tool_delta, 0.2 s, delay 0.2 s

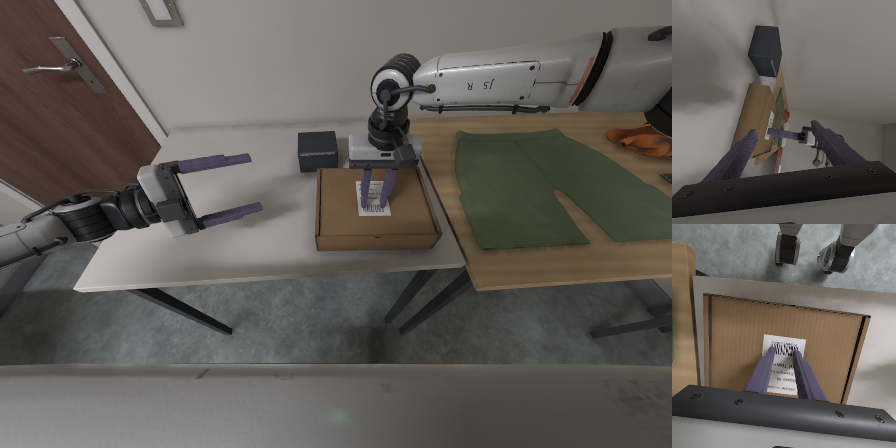R 90 406 358, 0 100 0, -100 0 0, 34. L -178 332 339, 88 15 46, 0 -95 31, 99. Base. Head 0 54. Camera 488, 0 81 58, 100 0 0

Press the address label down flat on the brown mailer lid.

R499500498500500500500 B500500500 E499499
